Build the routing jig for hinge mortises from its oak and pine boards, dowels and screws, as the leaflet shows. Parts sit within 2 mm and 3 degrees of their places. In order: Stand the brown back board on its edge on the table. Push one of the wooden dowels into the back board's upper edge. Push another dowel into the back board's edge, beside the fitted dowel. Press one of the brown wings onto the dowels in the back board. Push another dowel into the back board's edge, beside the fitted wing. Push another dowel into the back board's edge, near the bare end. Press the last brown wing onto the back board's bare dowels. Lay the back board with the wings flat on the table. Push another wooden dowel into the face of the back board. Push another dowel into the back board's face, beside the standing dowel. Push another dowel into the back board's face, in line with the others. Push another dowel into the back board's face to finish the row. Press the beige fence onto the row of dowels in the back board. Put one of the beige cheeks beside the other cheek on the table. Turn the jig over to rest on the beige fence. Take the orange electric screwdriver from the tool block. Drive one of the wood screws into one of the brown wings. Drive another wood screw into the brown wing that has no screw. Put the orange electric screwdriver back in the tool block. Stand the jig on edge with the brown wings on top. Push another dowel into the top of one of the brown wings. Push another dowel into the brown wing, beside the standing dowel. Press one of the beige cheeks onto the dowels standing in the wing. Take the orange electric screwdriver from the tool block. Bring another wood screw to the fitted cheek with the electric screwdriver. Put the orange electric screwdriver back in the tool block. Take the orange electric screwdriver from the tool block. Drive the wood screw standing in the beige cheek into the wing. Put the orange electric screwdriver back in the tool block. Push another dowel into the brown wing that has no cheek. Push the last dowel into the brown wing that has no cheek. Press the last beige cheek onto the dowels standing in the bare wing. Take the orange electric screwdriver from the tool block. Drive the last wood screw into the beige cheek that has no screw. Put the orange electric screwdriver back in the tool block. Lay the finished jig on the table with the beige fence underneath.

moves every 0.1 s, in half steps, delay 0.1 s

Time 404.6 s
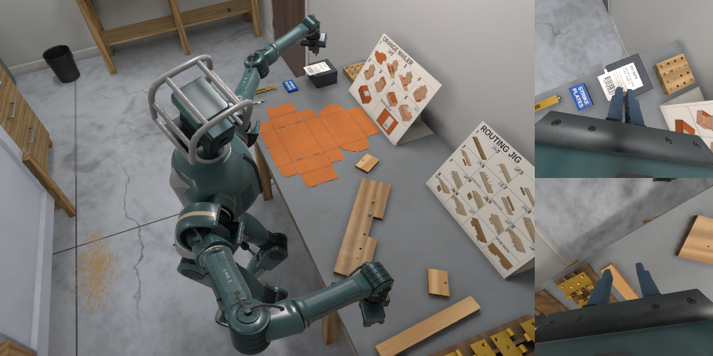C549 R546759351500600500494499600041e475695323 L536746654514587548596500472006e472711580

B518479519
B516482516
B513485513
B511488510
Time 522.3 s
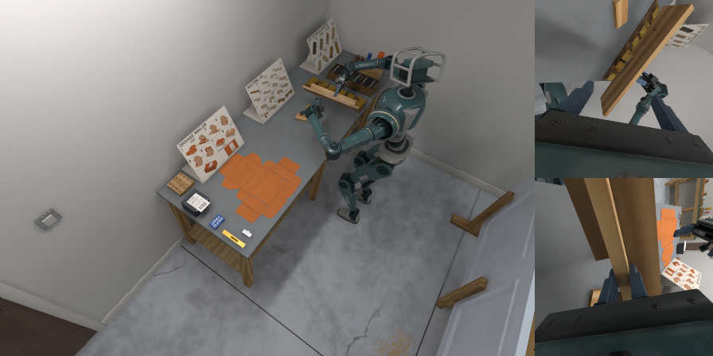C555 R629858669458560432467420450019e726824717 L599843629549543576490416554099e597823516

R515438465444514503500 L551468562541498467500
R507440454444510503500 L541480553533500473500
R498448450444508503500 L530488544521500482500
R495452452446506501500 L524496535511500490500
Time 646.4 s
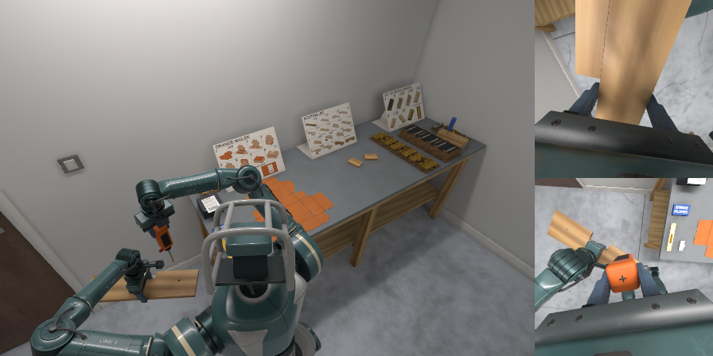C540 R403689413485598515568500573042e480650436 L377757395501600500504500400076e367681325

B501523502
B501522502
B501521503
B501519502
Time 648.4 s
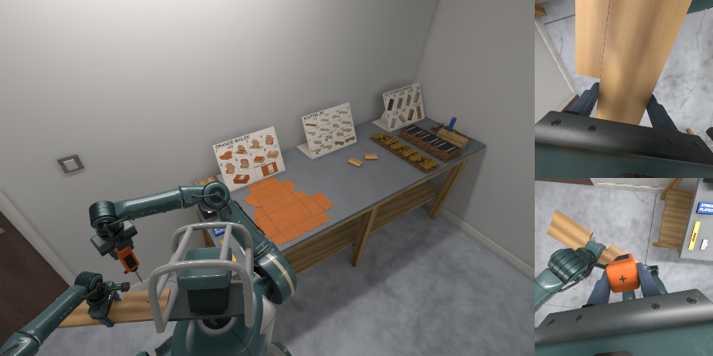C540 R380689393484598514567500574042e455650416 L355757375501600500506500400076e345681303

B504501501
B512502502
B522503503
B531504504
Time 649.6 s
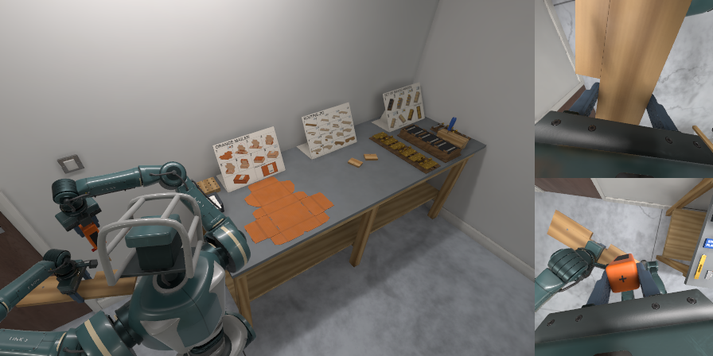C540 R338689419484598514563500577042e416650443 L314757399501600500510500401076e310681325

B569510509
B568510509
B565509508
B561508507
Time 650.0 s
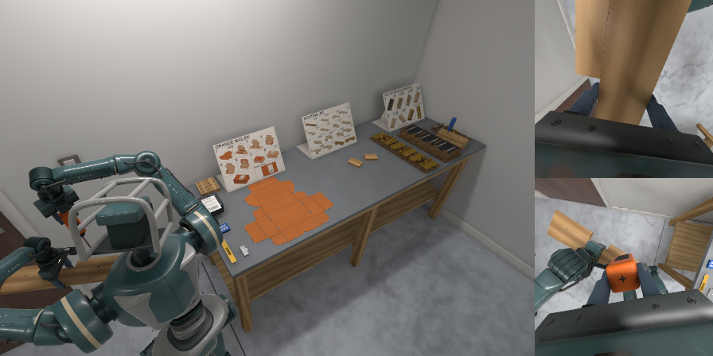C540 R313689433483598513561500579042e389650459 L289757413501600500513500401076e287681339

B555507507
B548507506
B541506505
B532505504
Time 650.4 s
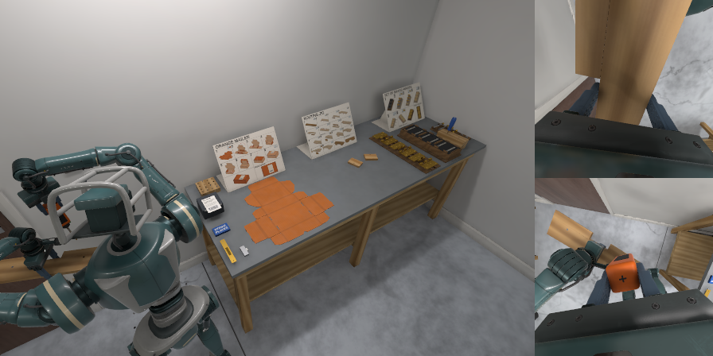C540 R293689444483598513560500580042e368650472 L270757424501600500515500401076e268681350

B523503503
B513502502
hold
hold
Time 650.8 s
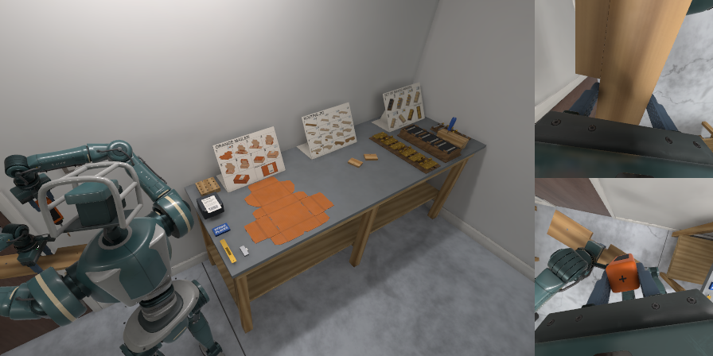C540 R285689448483598512559500581042e358650478 L262757427501600500516500401076e259681355

hold
hold
hold
hold
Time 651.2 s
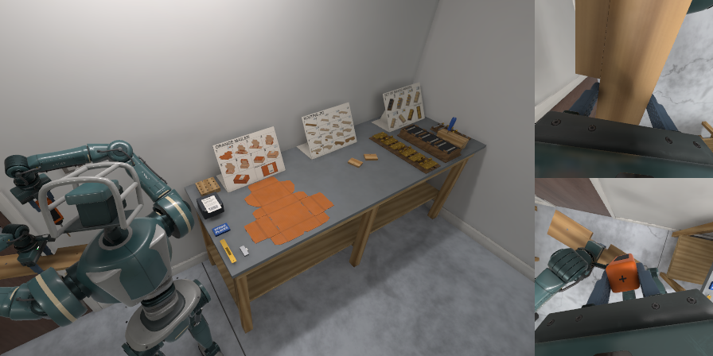C540 R285689448483598513559500581042e358650478 L262757427501600500515500401076e259681355

hold
R520502521500504500500
R537508546500508500500
R555514571498512500500
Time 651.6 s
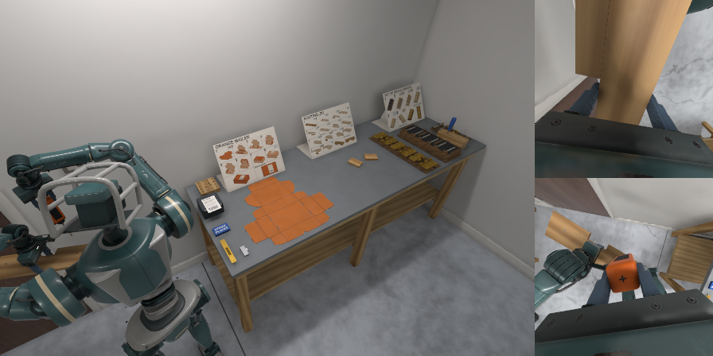C540 R287689450483598513561500579042e359650479 L262757427501600500516500401076e259681355

R566516584498514498500
R568518587500514498500e571504569
R568518587500516498500e576506562
R570518587500516500500e578512559
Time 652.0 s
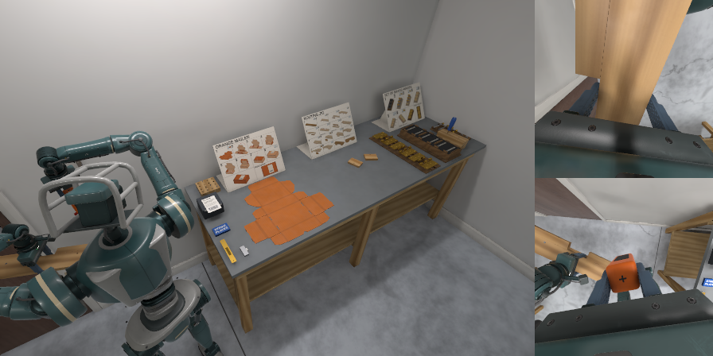C540 R300694468485598514568500573042e372651495 L262757427501600500516500401076e259681355

R571518591500516500500e579520557
R571518591500516498500e578522551
R571518589500516498500e579526545
R571518589500514498500e580528538
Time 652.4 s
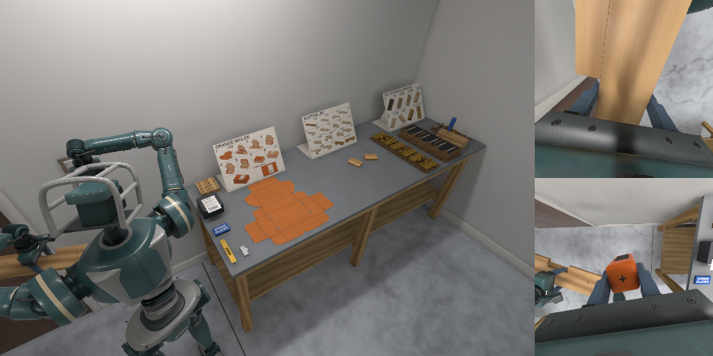C540 R313697485487598515575500566042e388655507 L262757427501600500516500401076e259681355

R570518587500514498500
R570516587500516500500
R570518587500516500500
R571518589500516500500e573538520
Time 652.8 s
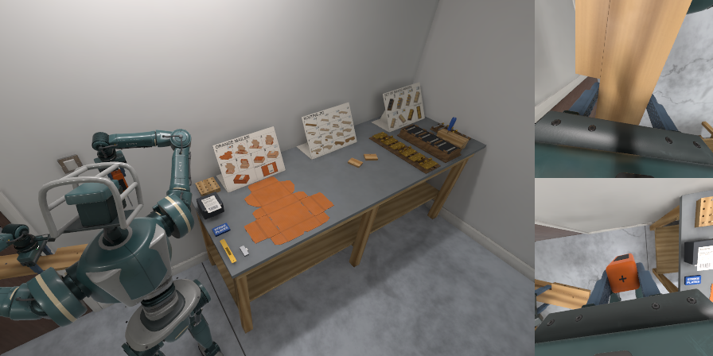C540 R329702506489598516583500556042e405662515 L262757427501600500516500401076e259681355

R571518589500516498500e569536512
R571518589502516498500e567538508
R571518589502516500500e562542507
R571518591500516500500e558540504
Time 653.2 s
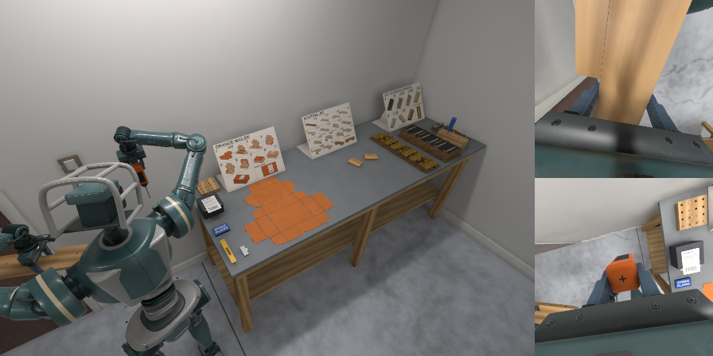C540 R344707525491598517589500546042e420670518 L262757427501600500516500401076e259681355

R571518589500516500500e553538501
R571518589500514500500e546536498
R568518587502514500500e540532497
R571518589502516500500e534528496
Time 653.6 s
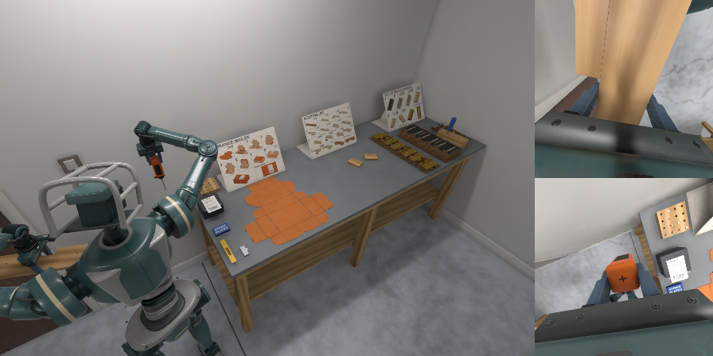C540 R359711544493598518593500536042e431679519 L262757427501600500516500401076e259681355

R571518589502516500500
R571518589500516500500
R571518589500516500500
R568516587502514500500
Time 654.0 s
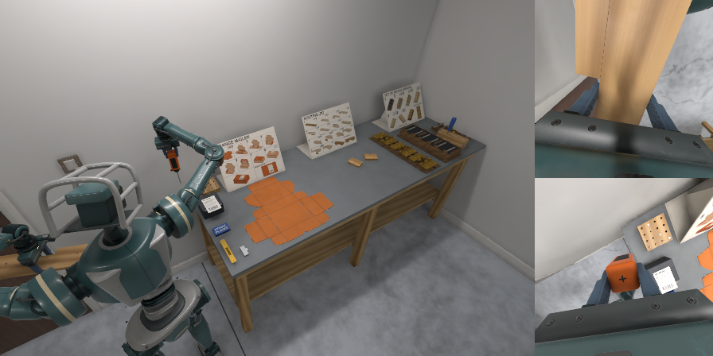C540 R373716564495598519597500525042e437685518 L262757427501600500516500401076e259681355

R569516589504514499500
R569516589502516500500
R566520586502516500500e489496504
R553534572502514502500
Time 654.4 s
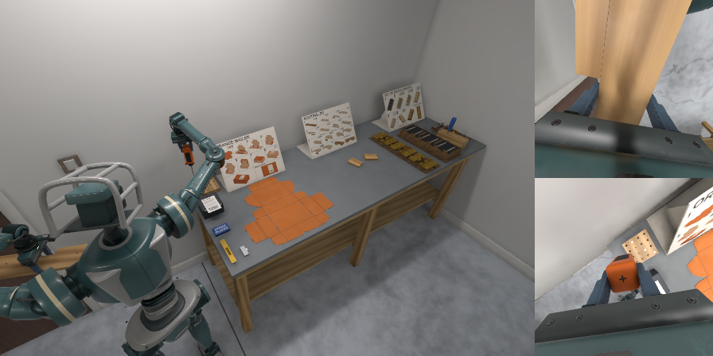C540 R388720583498598519599500514042e438687518 L262757427501600500516500401076e259681355

R540550554504512501500
R522556531502508500500
R506548513502506500500
R498526502
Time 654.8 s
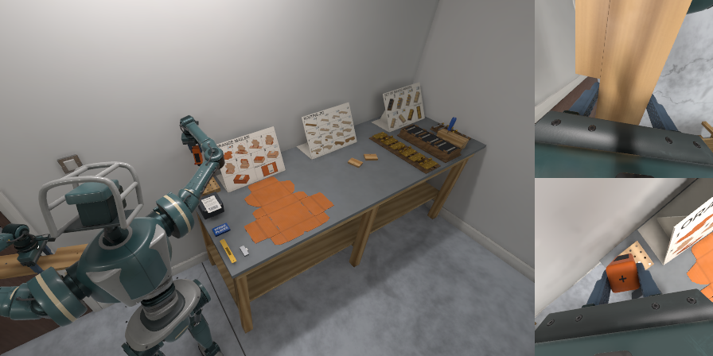C540 R395731593499598521600500506042e437689519 L262757427501600500516500401076e259681355

hold
R500498498
hold
R498498498
R491504497
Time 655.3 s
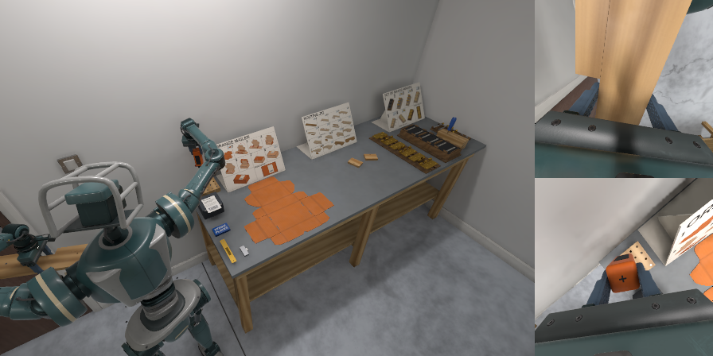C540 R395734593499598521600500505042e437690519 L262757427501600500516500401076e259681355

R485510497
R489512498
R496512499
R502512500
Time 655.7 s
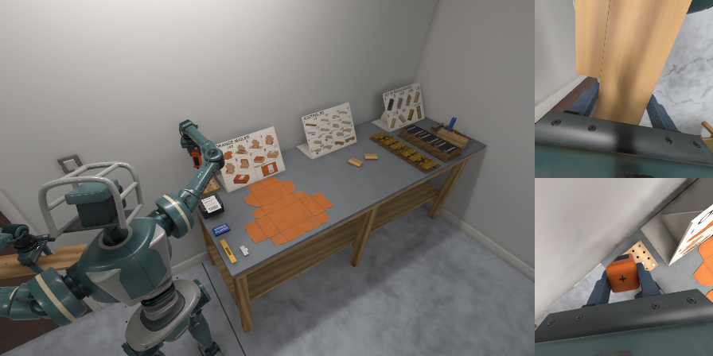C540 R393736592499598521600500505042e437691520 L262757427501600500516500401076e259681355

R502510500
R500508500
R500506498
R502506498
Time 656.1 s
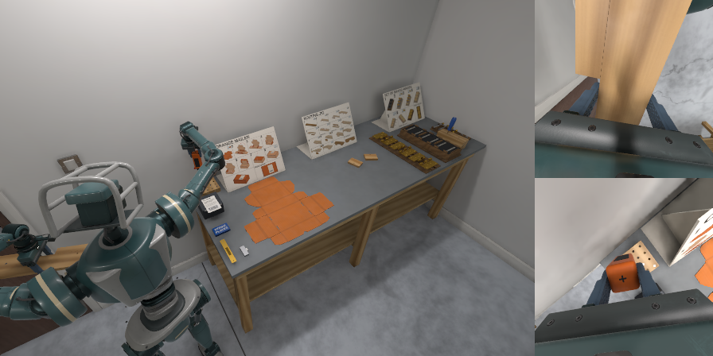C540 R393739592499598521600500505042e437691520 L262757427501600500516500401076e259681355

R502508500
hold
hold
R502482500
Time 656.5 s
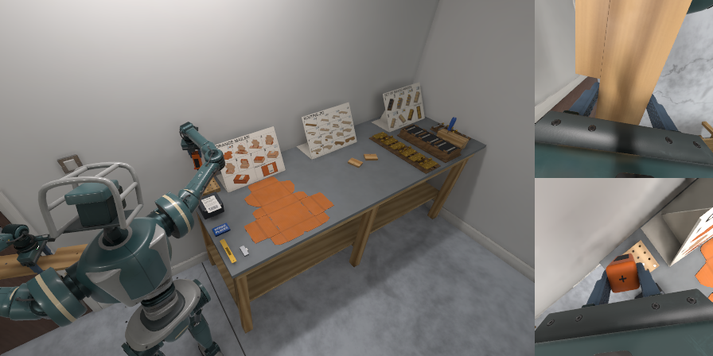C540 R393739592499598522600500505042e437692520 L262757427501600500516500401076e259681355

R502460500
R500442500
R498444498
R500464498
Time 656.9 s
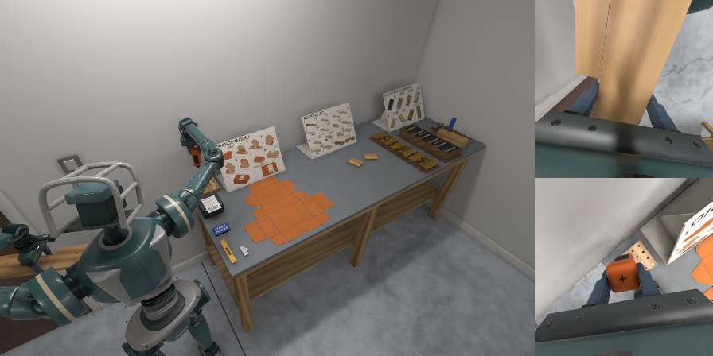C540 R393731592499598521600500505042e436690520 L262757427501600500516500401076e259681355

hold
hold
R500498500
R500494500
R500474498500498500500
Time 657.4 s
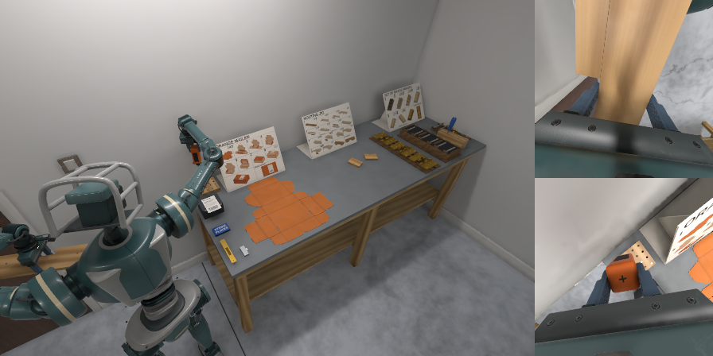C540 R393729592499598521600500505042e436689520 L262757427501600500516500401076e259681355

R495450495500496500500e491478497
R480436479500490500500e491472497
R461434462500486500500
R443448445500484500500
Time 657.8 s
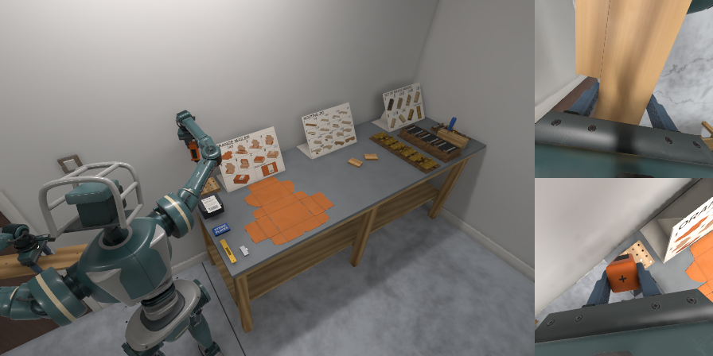C540 R392721591498598521600500509042e434685519 L262757427501600500516500401076e259681355

R434466437500486500500
R431476431500486500500
R431478431500484500500
R436480436500484500500
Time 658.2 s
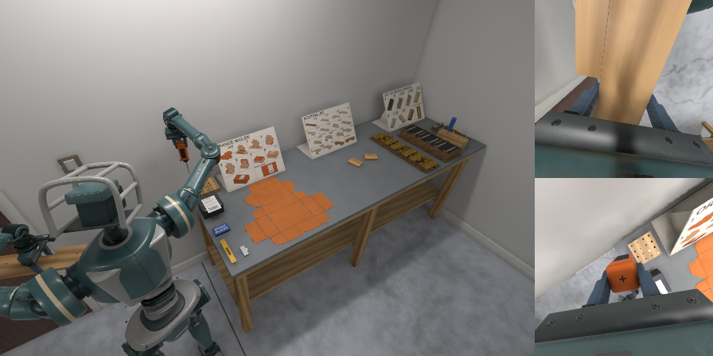C540 R380713580497598521598499518042e433683519 L262757427501600500516500401076e259681355

R443482445500488502500e487482498
R455486455500490502500
R465486466500492500500
R480490481
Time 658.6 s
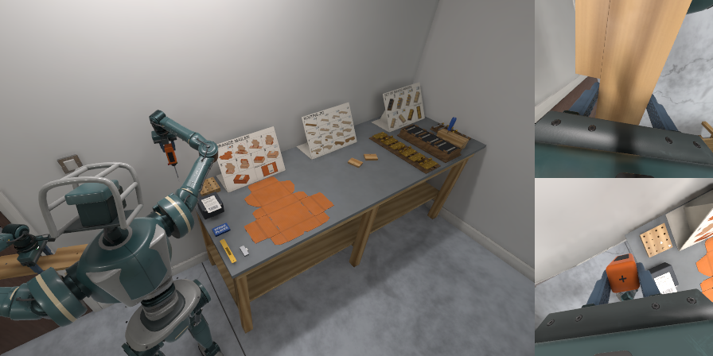C540 R366709566494598521596500529042e431680519 L262757427501600500516500401076e259681355

hold
hold
hold
B497500500
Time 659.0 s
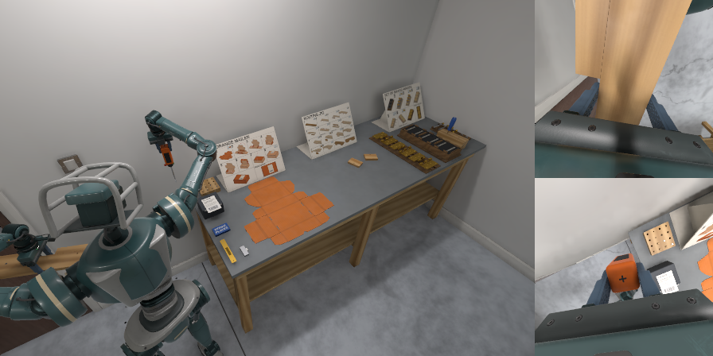C540 R364708564494598520595499530042e430679519 L262757427501600500516500401076e259681355

B490500499
B479499497
B468499496
B458499495
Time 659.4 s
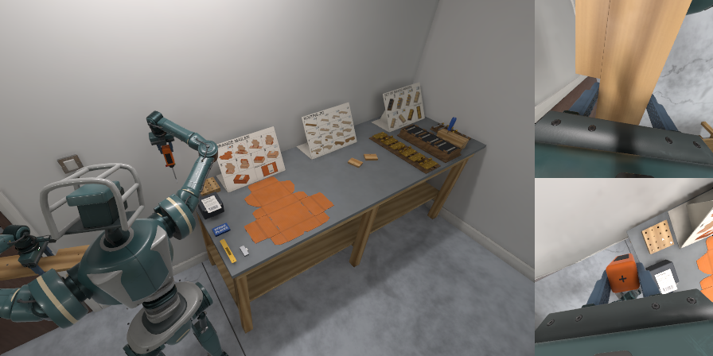C540 R367708562494598520595499530042e433679516 L265757425501600500515499401076e262681353

B450499494
B443499493
B438499492
R502498498 B432499492
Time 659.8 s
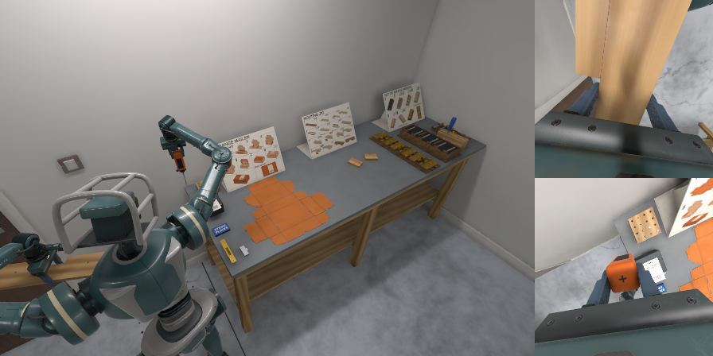C540 R386708549495598521596499528042e451679503 L281757414501600500513500401076e277681342

B430499492
B431499492
B433499491
B436499492
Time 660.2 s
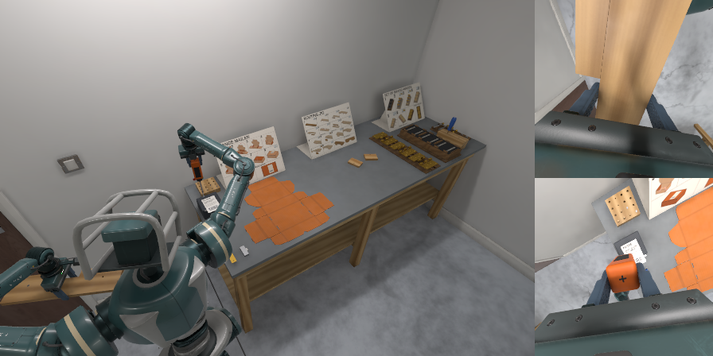C540 R412708530495598521597499526042e476679482 L304757398501600500511500401076e298681326

B441499493
B448499494
B457499494
B466499495
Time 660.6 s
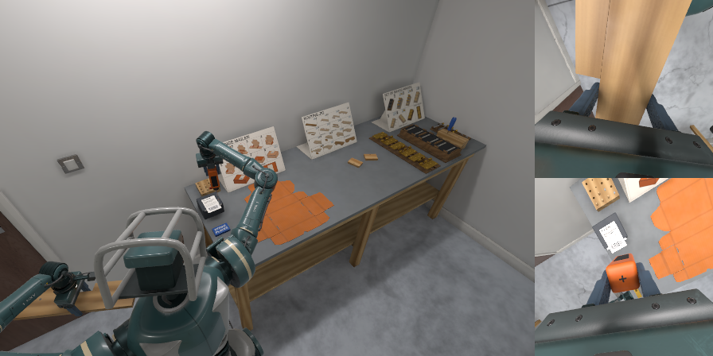C540 R435708513495598521597499524042e497679464 L324757383500600500509500400076e316681312

B476499497
B487500499
B496500500
B500498500
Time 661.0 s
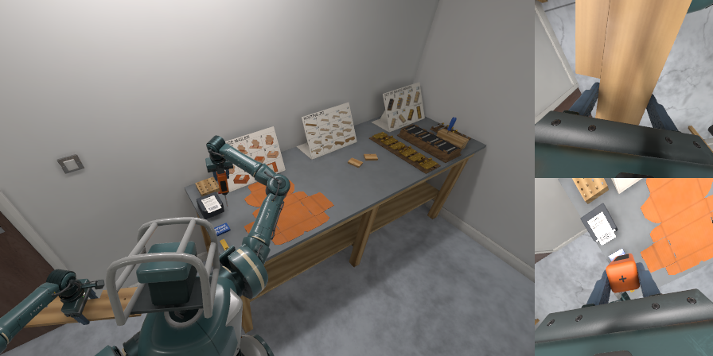C540 R445708506495598521597500523042e506679456 L333757377500600500508500400076e324681305

B499495499
B497493499
B495491499
B495489499
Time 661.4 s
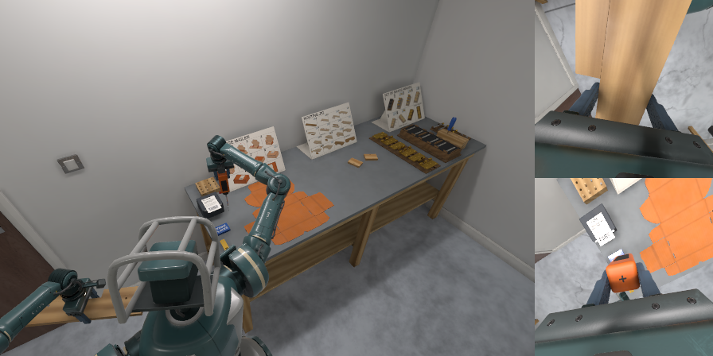C540 R445708507496598521597499523042e508679457 L333757378501600500508500400076e325681307

B494487498
B493484498
B492482498
B491480498
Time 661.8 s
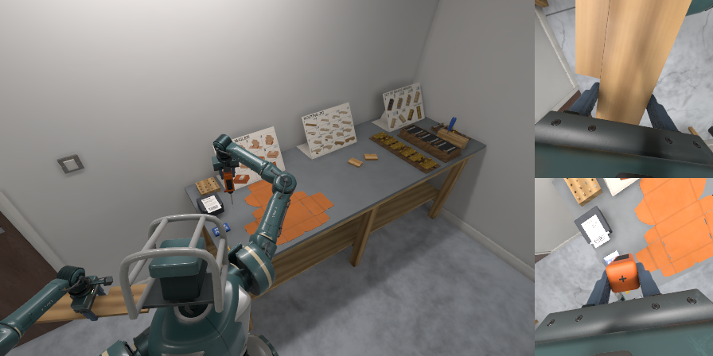C540 R452708509496598521597499522042e514679459 L339757381501600500507500400076e330681309

B490478498
B490476498
B489474497
B488472496
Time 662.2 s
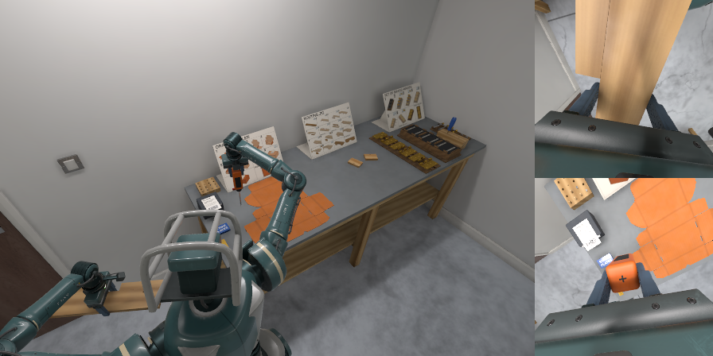C540 R462708512496598521598499522042e524679462 L349757385501600500507500400076e339681314

B487471496
B487470497
B486468497
B486466496
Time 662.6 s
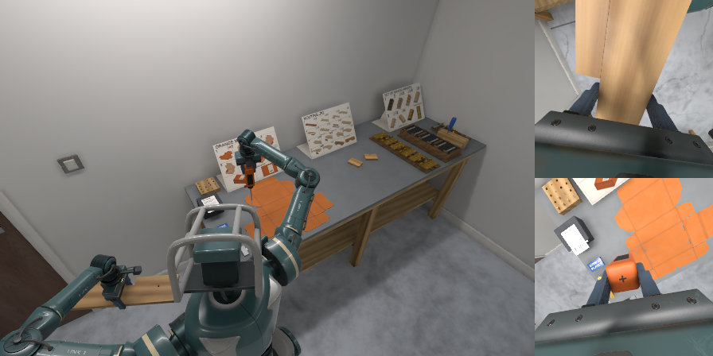C540 R476708517496598521598499521042e538679466 L362757391501600500506500400076e351681320

B485464496
B485464496
B484463496
B483462496
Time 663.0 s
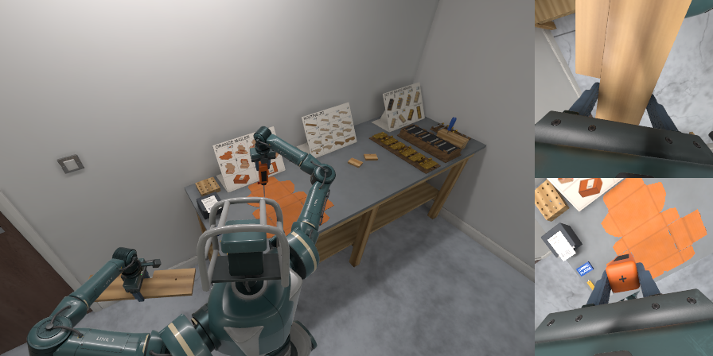C540 R493708523496598521598499520042e554679471 L377757398501600500505500400076e366681327

B483460496
B483460495
B482460495
B482459495
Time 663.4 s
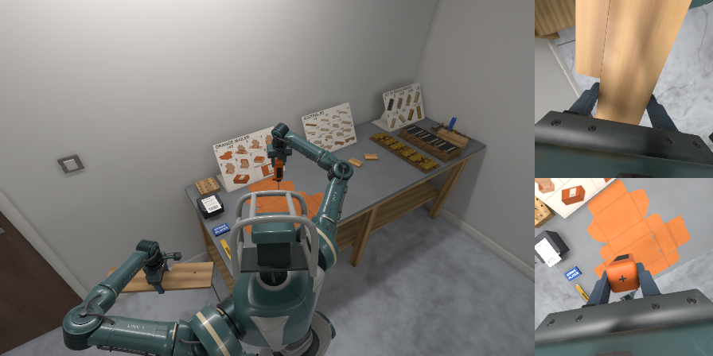C540 R512708529497598521598499519042e572679477 L395757406501600500503500400076e382681335

B482459496
B482458495
B482458495
B482458495
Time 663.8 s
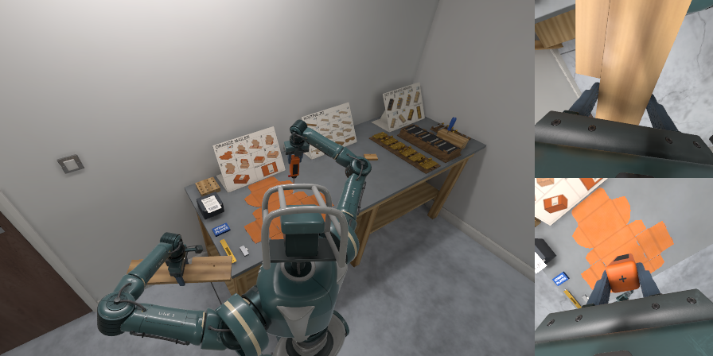C540 R533708535497598521599499517042e592679482 L413757414501600500502500400076e400681342

B482459496
B482459496
B483459495
B483459495
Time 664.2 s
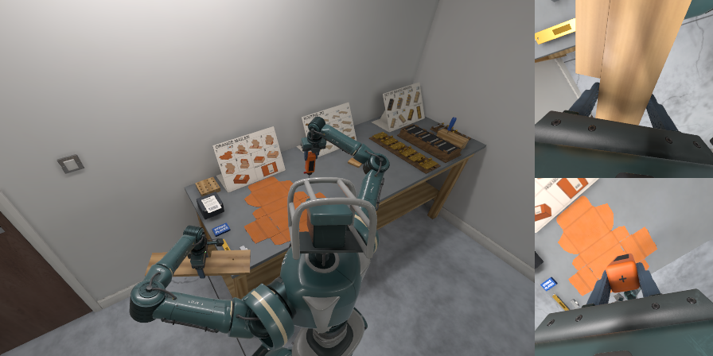C540 R553708541497598521599499516042e612679487 L432757421501600500501500400076e418681350

B483460495
B483461496
B483462496
B484463496
